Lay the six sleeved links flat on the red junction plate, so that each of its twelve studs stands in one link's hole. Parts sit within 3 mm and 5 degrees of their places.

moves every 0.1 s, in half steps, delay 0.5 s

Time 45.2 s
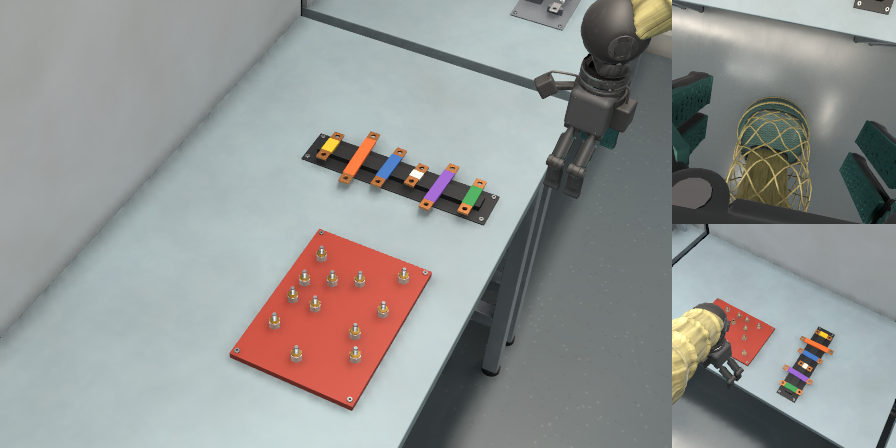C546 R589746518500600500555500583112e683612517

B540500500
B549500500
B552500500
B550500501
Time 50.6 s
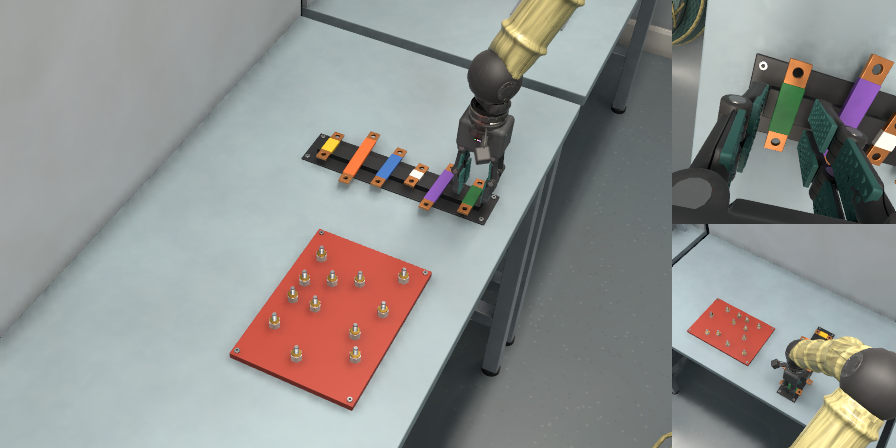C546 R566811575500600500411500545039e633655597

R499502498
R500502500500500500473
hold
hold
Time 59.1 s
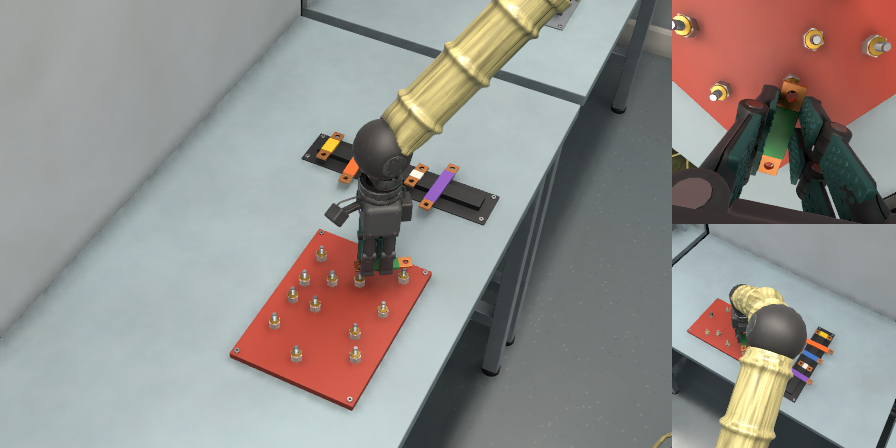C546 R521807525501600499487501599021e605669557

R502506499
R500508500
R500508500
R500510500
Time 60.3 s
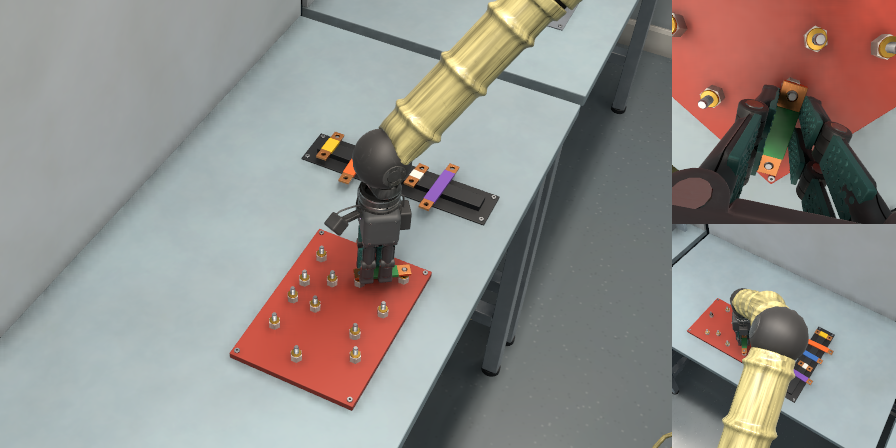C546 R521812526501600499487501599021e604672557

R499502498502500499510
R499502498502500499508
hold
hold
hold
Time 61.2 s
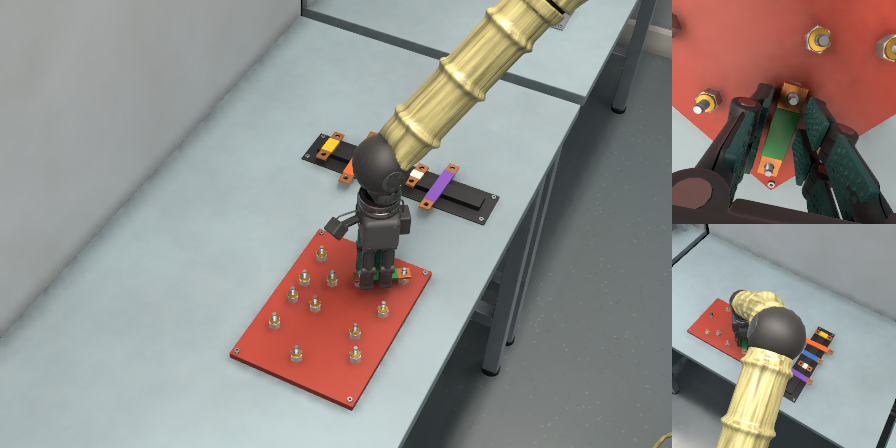C546 R521813525501600500487500599029e603673556

R510462516500492500508e520476528
R517470533498484501500e524478543
R525480549500476500500e526482551
R535490563500470500500e528486561
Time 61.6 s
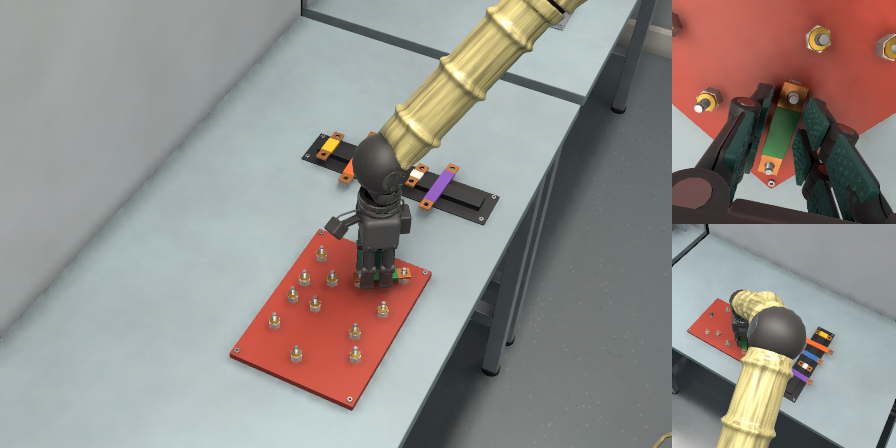C546 R521810526501600500487500599029e604670557

R541496568499468498500e530490569
R539500570500466500500
R538500573500466500500
R540500572499466498500
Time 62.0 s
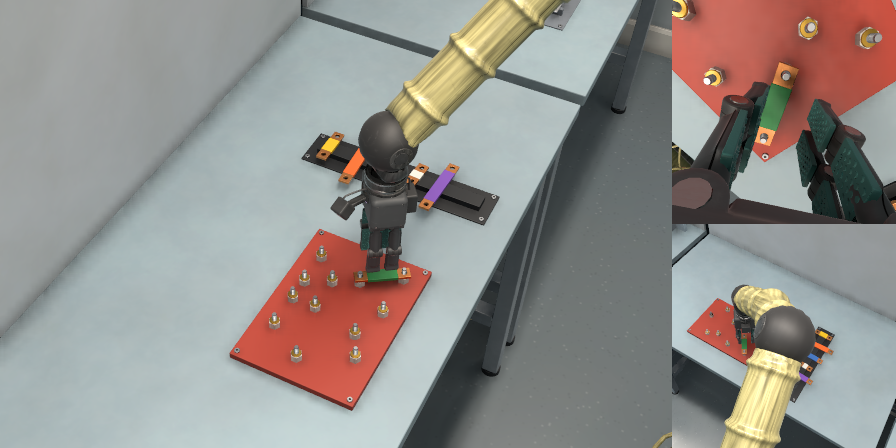C546 R524803531501600500479500598037e609665565

R540498572499464498500
R540500572500466500500
R540502572500466500500e542502567
R539504570502466499500e542508567
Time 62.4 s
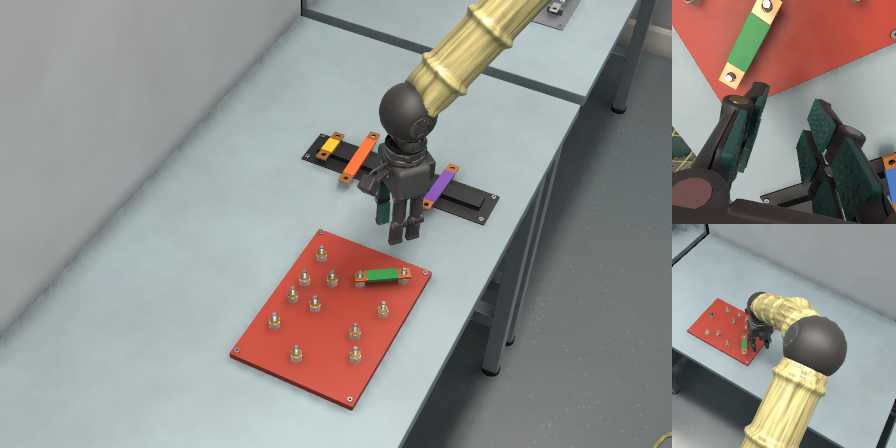C546 R532802546500600500455500589037e616663579

R539508570502466499500
R537516563500470500500
R531524554500474500500
R520528538500480500500
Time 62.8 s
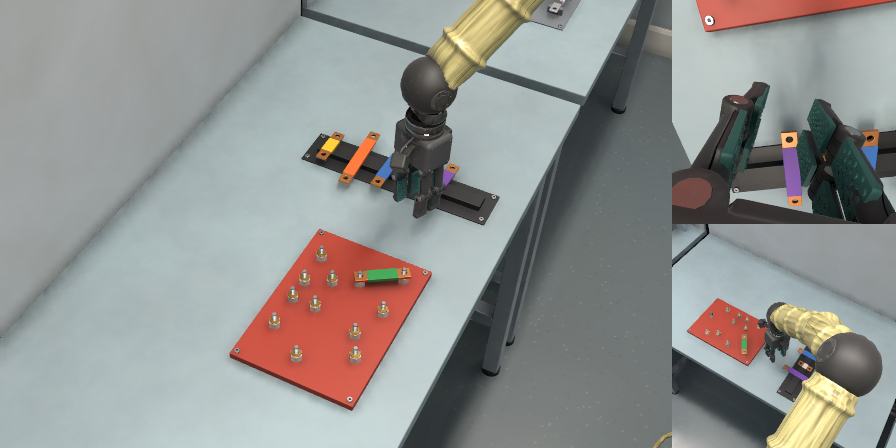C546 R541802562500600499433501574037e625663594

R512528524501488498500
R506520509
R502512501500500500500
R499506498
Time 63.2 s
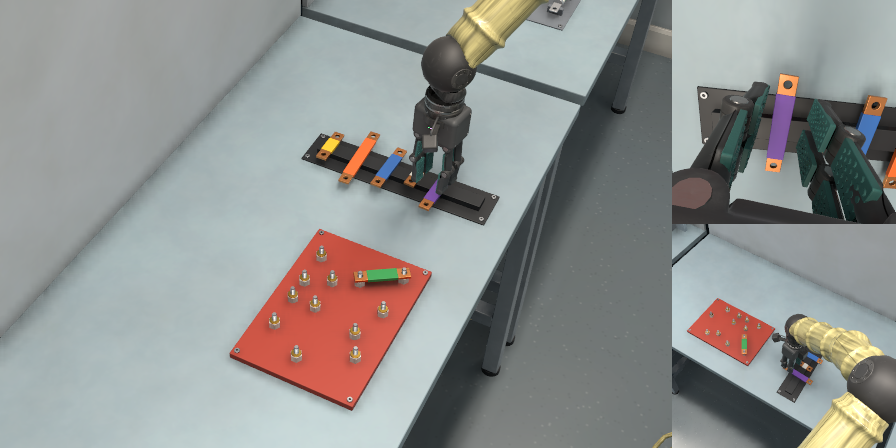C546 R549805576500600500417500556037e633665606

R500502500
hold
hold
hold
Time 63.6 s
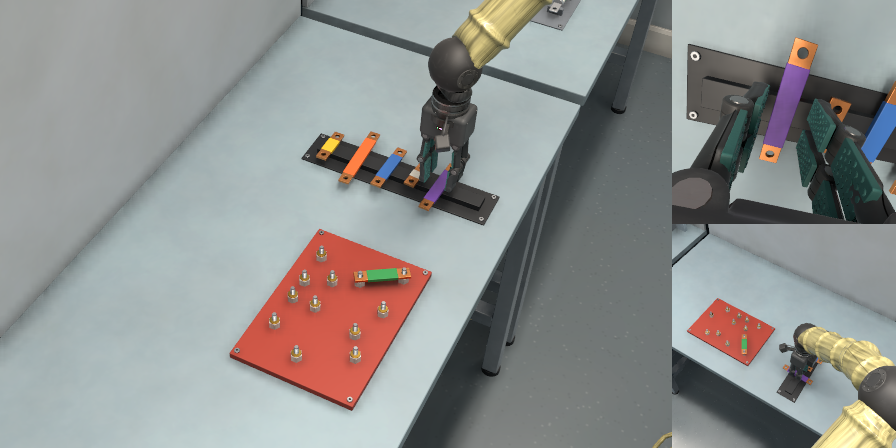C546 R551810581501600500413501549037e633668609

hold
R500508500
R499514498
R499518498
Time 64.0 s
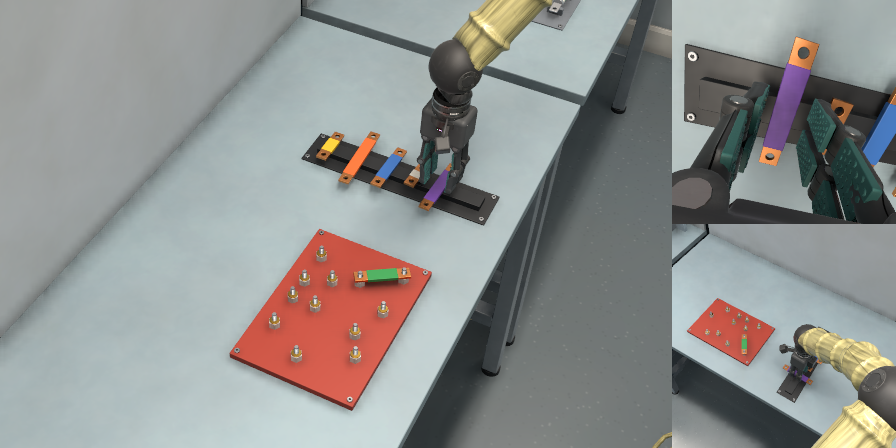C546 R551811581501600500413501549037e633669609

R500514500
R500510500
R500506500
hold
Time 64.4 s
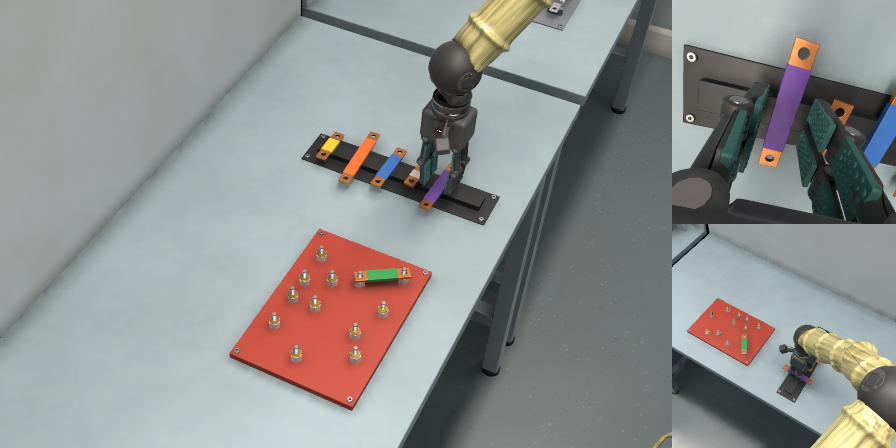C546 R552812581501600500413501549037e633669609

hold
R500500500500500500475
hold
hold
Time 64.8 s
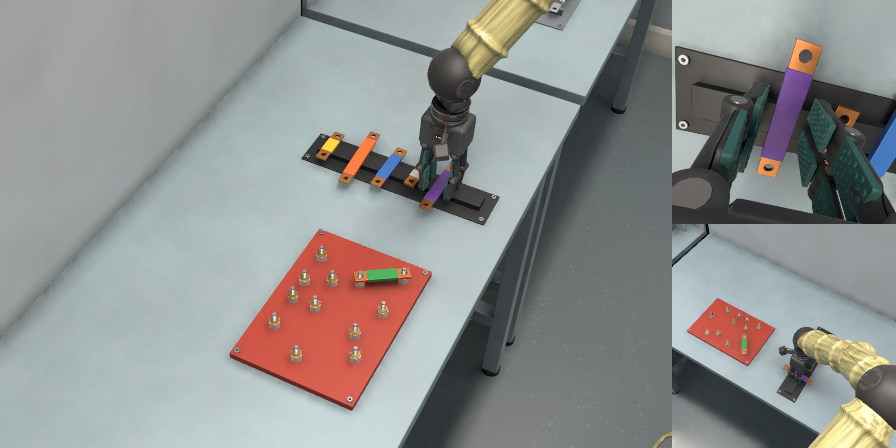C546 R551815581501600500413501549037e631671608

hold
hold
hold
R500480500e509492504
R499460498e516480504
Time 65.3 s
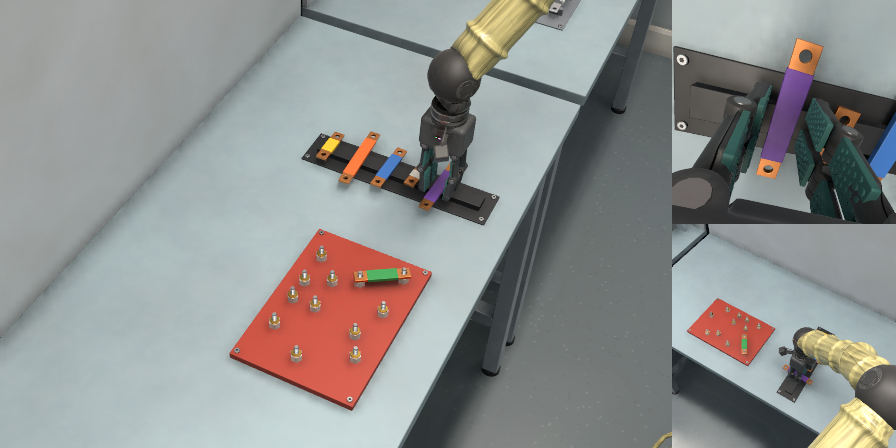C546 R551815581501600500413501549021e631671608

R496450491500502500500e514472496
R490454478500508500500e502474485
R479466460500518500500e488480470
R467476445500524500500e471484454
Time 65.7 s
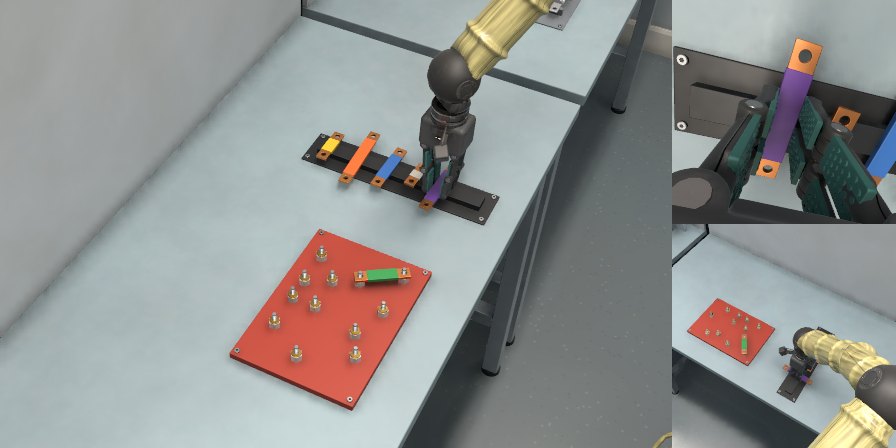C546 R551814581501600500413501549021e632670609

R461488432499532498500e458492441
R455496423500536500500e451496432
R454500419500536500500e450500428
R453498417500536500500e452500428
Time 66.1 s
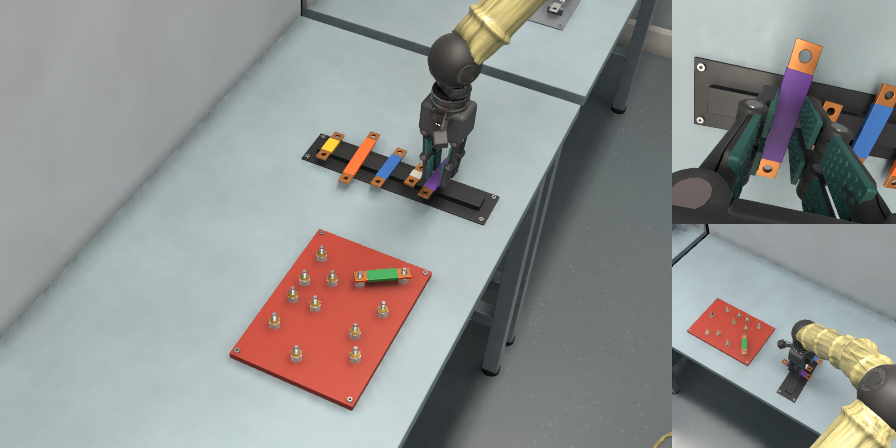C546 R549804576500600500417500555021e633665605

R455498417501538502500e456502427
R454498419501538502500
R454498419500536500500
R454498419500536500500
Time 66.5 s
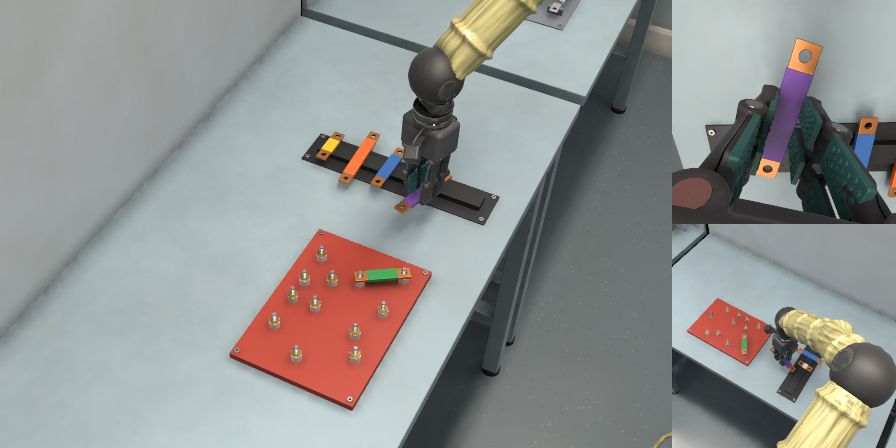C546 R540803561501600500434501575021e623664591

R456500419501536502500
R456500419501538502500e467514428
R455500421498538501500e470520433
R455502423498536501500e471528444
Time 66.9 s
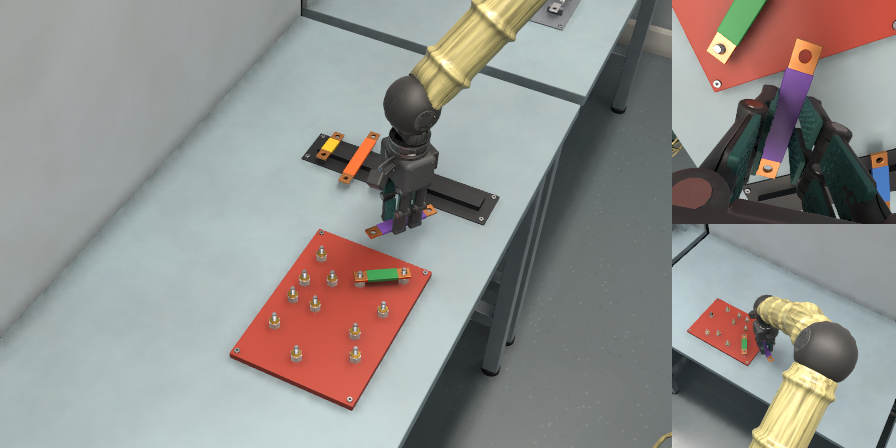C546 R529803543501600500457501590021e613665575

R458506428501532502500e474538465
R466508441501528502500e476546488
R477510459500520500500e482540496
R485510475498512501500e490528501
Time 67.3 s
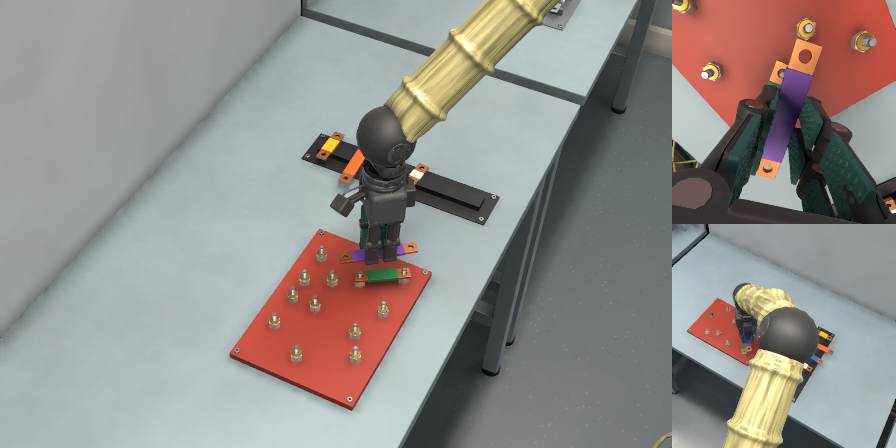C546 R519803525501600500485501599021e606668558

R495510489e494520508
R499510496e497516513
Re498508509
hold
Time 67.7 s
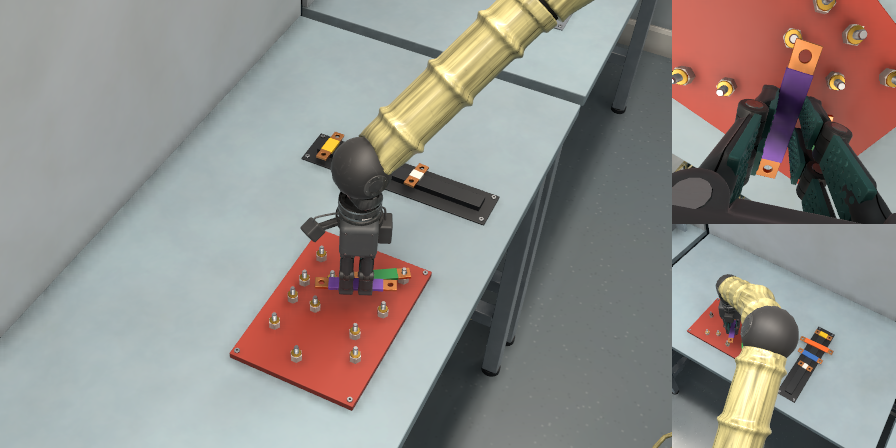C546 R512805512501600500506500600021e601677553

hold
R502500499
hold
hold
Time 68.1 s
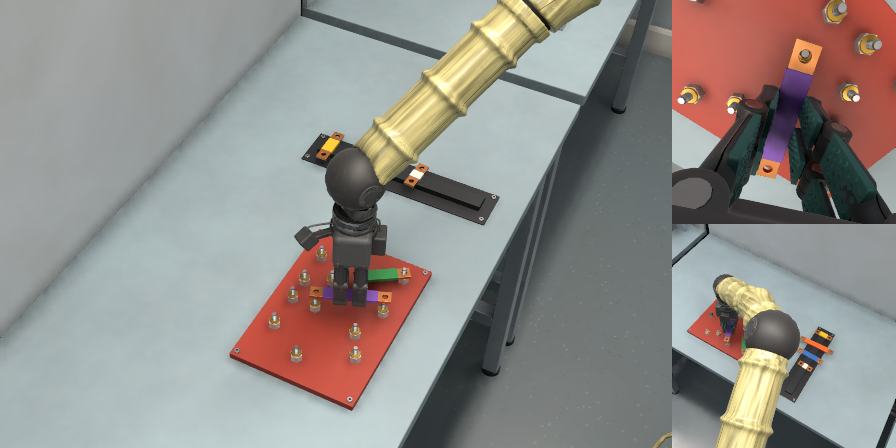C546 R511807510501600499508501600021e600680555

R500500500
R498504501502502499500
R500508500
R500508500
R500510500e499512511
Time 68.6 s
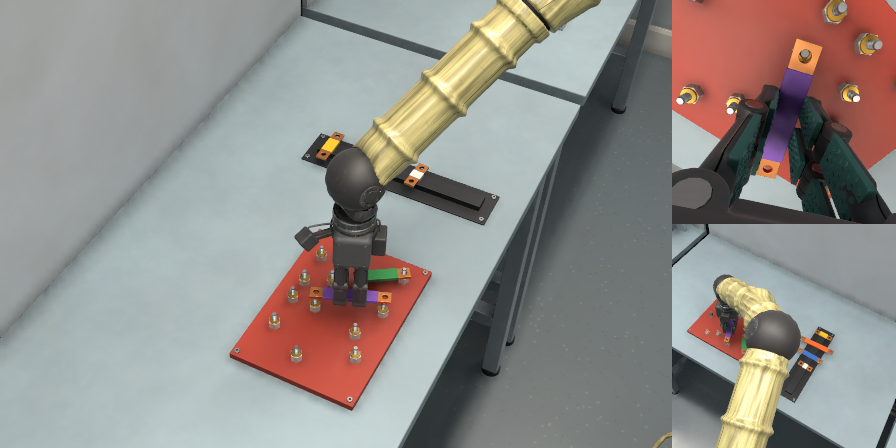C546 R511807510501600499508501600021e600680555

R500512500e498518517
R500514500e498520517
R500512500e498518515
R502512499
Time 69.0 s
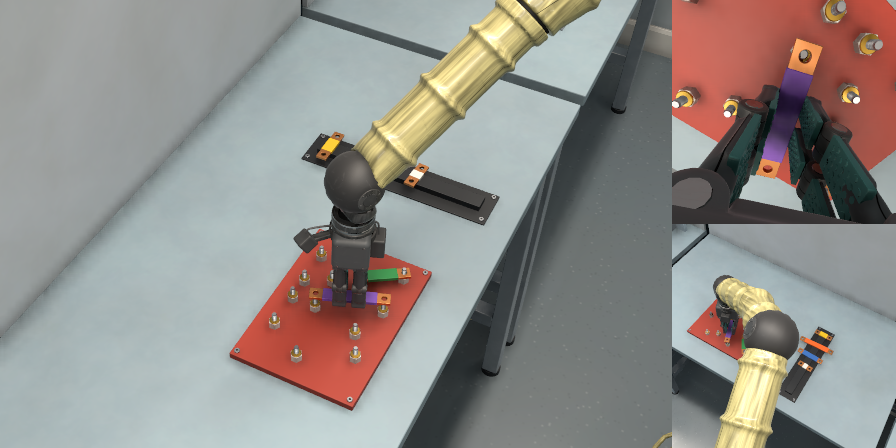C546 R511808510501600500509500600021e599681554

R502508499
R500504500
hold
hold
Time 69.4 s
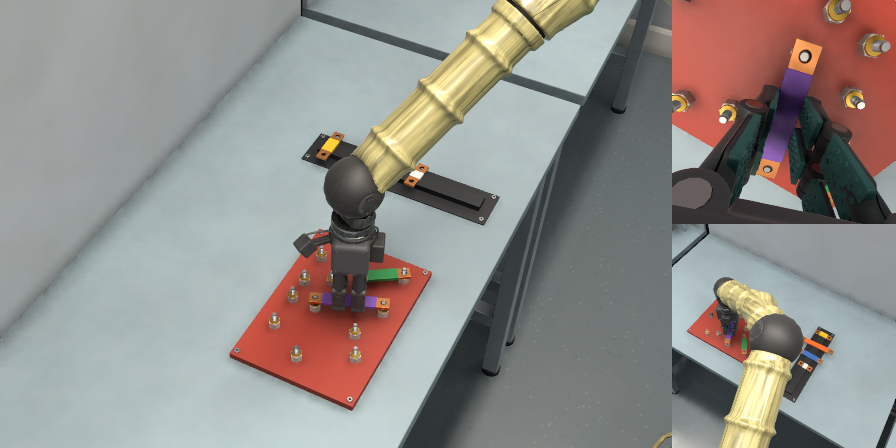C546 R511811510501600500509500600021e598686557

R502502499500500500510
R502500499500500500508
hold
hold
hold
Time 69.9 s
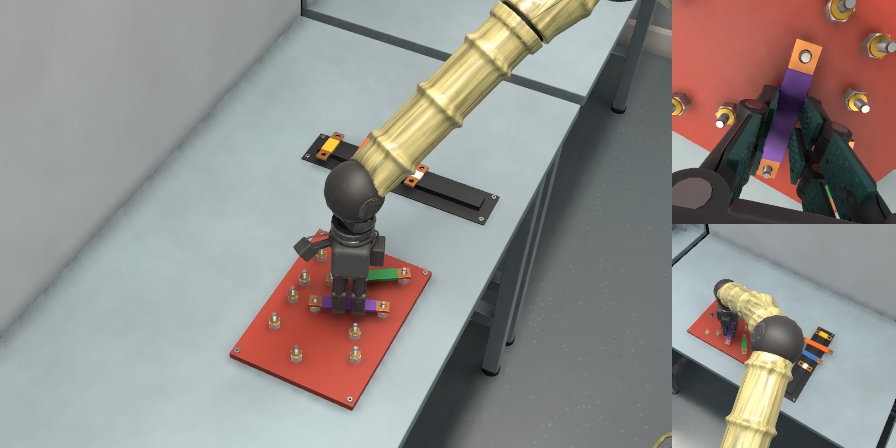C546 R511813510501600500508500600021e598686557

hold
R500484500
R500466500
R504458509500496500500
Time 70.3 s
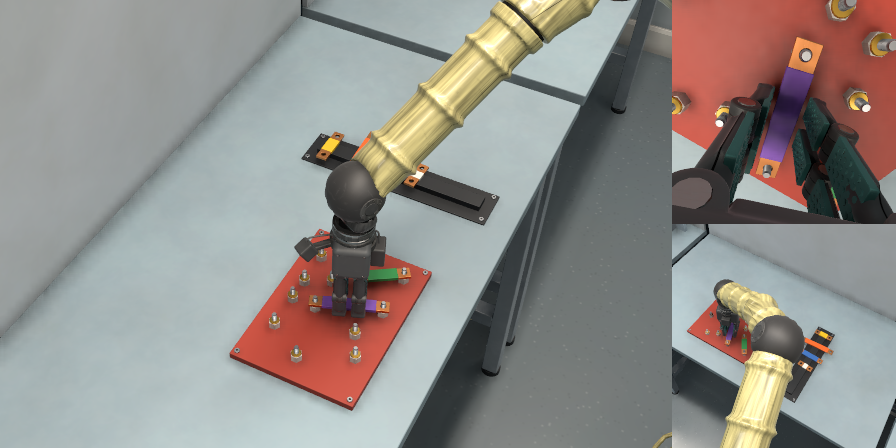C546 R511813510501600500508500600029e598686557

R509462520500490500510
R515470542500484500500e520480544
R524480560500476500500
R530490577500468500500
R535496586499464498500
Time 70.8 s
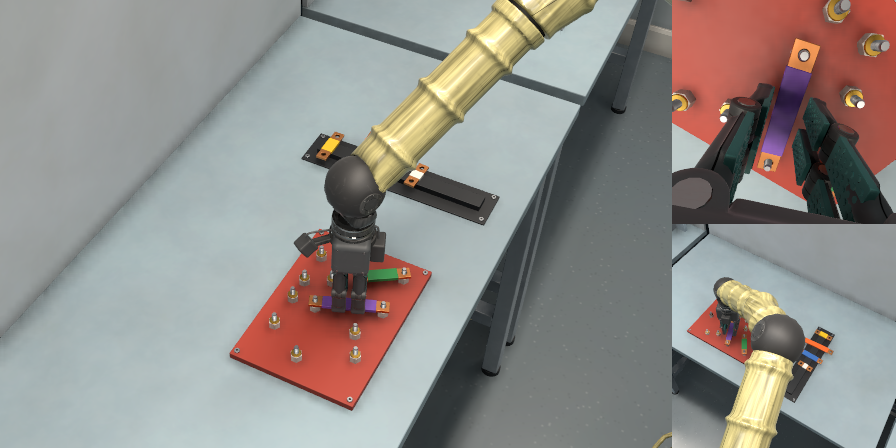C546 R511808511501600500508500600029e600682558

R535500588499464498500e534498582
R533500588500464500500e538498581
R536500590500464500500e539500577
R535500588499464498500e540502574
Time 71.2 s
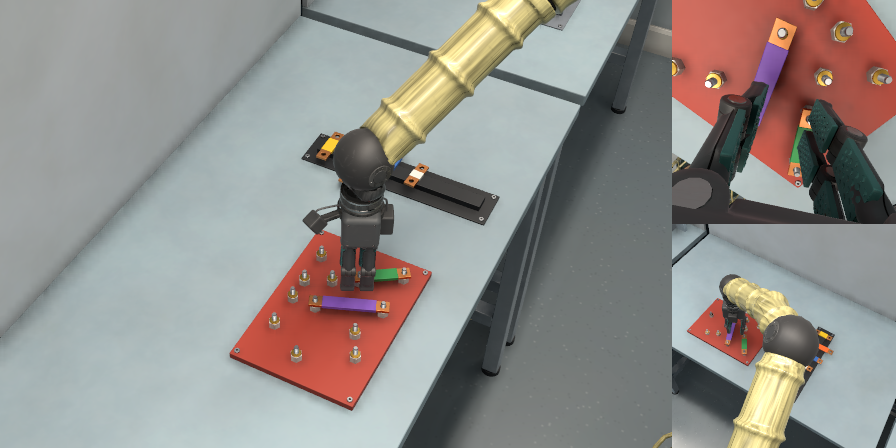C546 R515802521500600500493500600039e605677570

R535500588499464498500e542504572
R535500588502464499500e545504571
R535500588502464499500
R535500586500464500500
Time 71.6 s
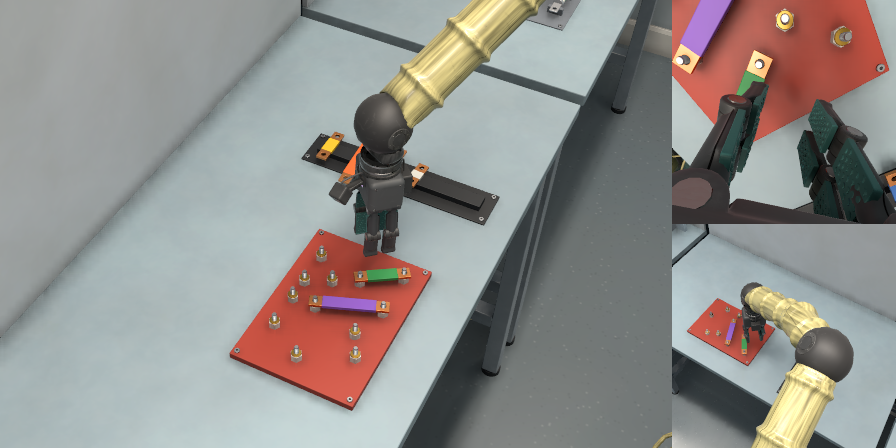C546 R522802540500600500466500594039e613677587

R533504588500464500500
R535510588500464500500e547516562
R531516579500468500500e541522555
R525524566499474498500e532524543
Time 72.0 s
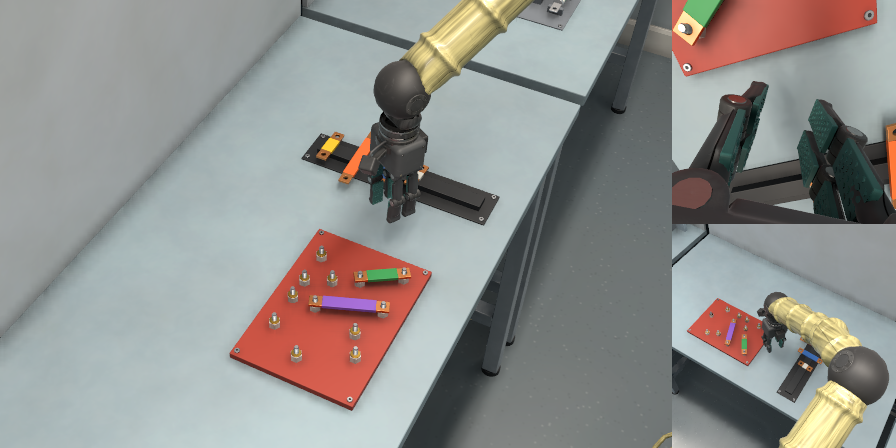C546 R530802560501600500441500581039e623678603

R518526547502480499500e520522530
R511526528502488499500
R505520511
R501512502
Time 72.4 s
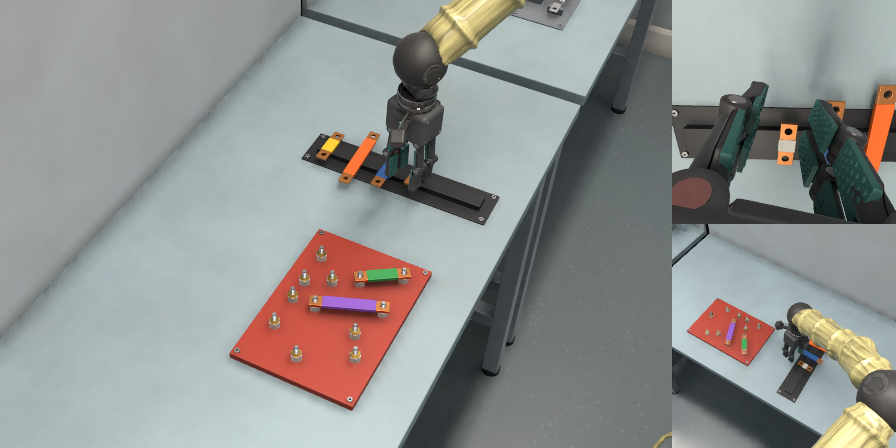C546 R538804579500600500421500562039e634681616

R499504498
hold
R500500500
hold
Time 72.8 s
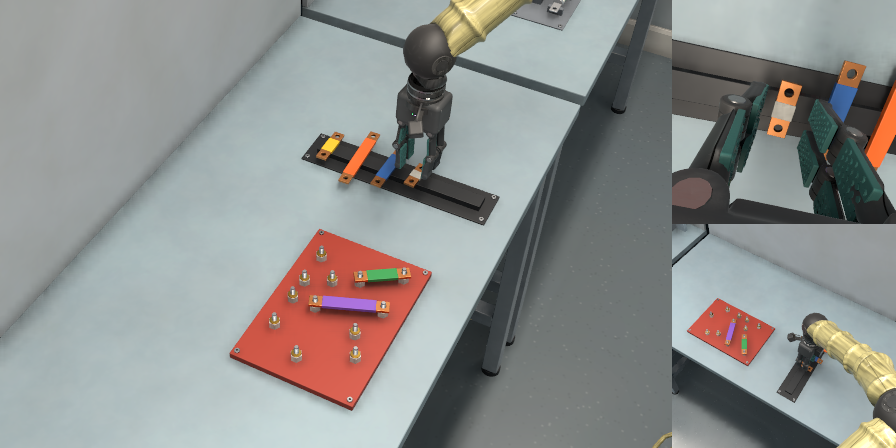C546 R542809588501600500414501551039e636685620

hold
R499506498
R499514498
R500518500500498500500
R500516500
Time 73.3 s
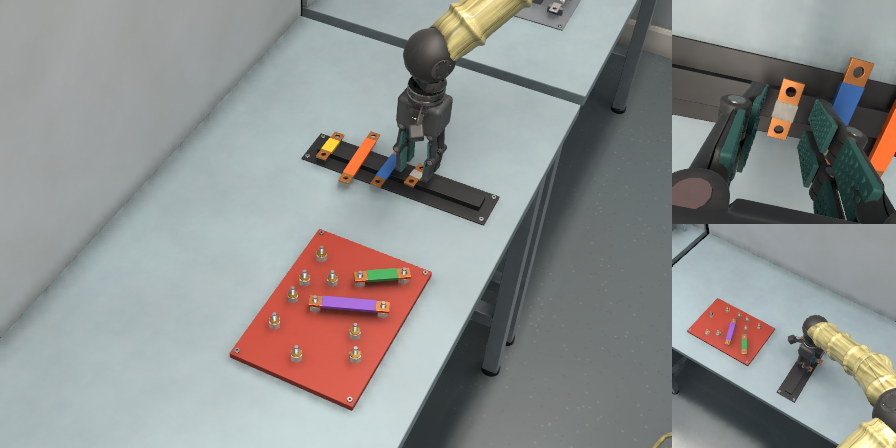C546 R542811588501600500414501551039e636685620

R500512500
R500508500
hold
hold
